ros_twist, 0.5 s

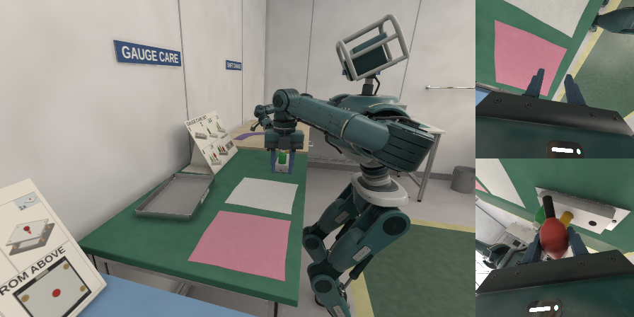R 371 -274 981, -46 55 -69, -6 -80 -60, 48. L 360 331 1051, 1 -1 -100, -100 0 -1, 41. Base. Camera 398 1014 1324, 14 -93 -33, -99 -14 -1

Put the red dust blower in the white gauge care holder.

right_twist: {linear: {x: -0.050, y: -0.032, z: 0.012}, angular: {x: -0.21, y: 0.44, z: -0.52}}
right_gripper: {position: 0.038}
left_twist: {linear: {x: 0.000, y: 0.000, z: 0.000}, angular: {x: 0.00, y: 0.00, z: 0.00}}
left_gripper: {position: 0.041}
cmd_vel: {linear: {x: 0.000, y: 0.000}, angular: {z: 0.000}}
